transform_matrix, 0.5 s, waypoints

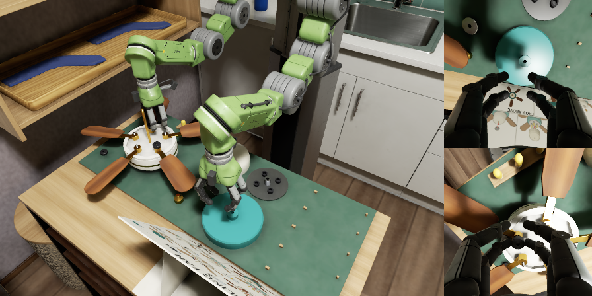R 511 -53 109, 0 0 -100, 15 99 0, 20, tips 19 -20 146, 18 16 145, -18 19 146, -18 -19 146. L 535 349 139, 0 0 -100, -50 87 0, 31, tips 19 23 146, 18 -24 147, -18 -23 146, -18 24 147. Base. Camera 812 760 786, -41 -59 -69, -81 59 -3
right matrix: -0.989 0.150 0.005 0.511 0.150 0.989 -0.001 -0.053 -0.005 0.000 -1.000 0.109; gripper: 0.020; thumb: 0.019 -0.020 0.146; index: 0.018 0.016 0.145; middle: -0.018 0.019 0.146; ring: -0.018 -0.019 0.146
left matrix: -0.866 -0.500 0.001 0.535 -0.500 0.866 0.002 0.349 -0.002 0.001 -1.000 0.139; gripper: 0.031; thumb: 0.019 0.023 0.146; index: 0.018 -0.024 0.147; middle: -0.018 -0.023 0.146; ring: -0.018 0.024 0.147
base: 0.000 0.000 0.000

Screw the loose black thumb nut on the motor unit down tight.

right matrix: -0.697 -0.717 0.002 0.516 -0.717 0.697 0.000 -0.068 -0.001 -0.002 -1.000 0.109; gripper: 0.033; thumb: 0.019 -0.024 0.147; index: 0.018 0.024 0.147; middle: -0.018 0.024 0.147; ring: -0.018 -0.024 0.146
left matrix: -0.866 -0.500 0.001 0.535 -0.500 0.866 0.003 0.348 -0.003 0.002 -1.000 0.139; index: 0.018 -0.023 0.147; ring: -0.018 0.024 0.146
